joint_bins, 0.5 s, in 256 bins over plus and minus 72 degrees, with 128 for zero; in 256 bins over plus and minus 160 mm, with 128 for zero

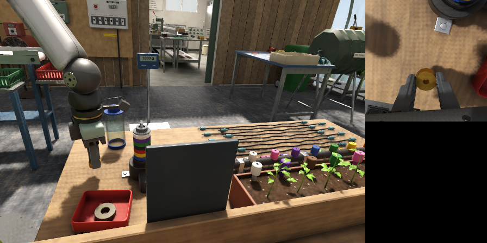R joints 19 48 -8 95 10 38 -51, 543 -235 53, 0 0 -100, 31 -95 0, 28. Torso joints 523. Camera 638 -741 397, 24 87 -42, 97 -24 6

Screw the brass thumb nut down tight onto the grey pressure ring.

133 121 139 106 114 156 92 1 128
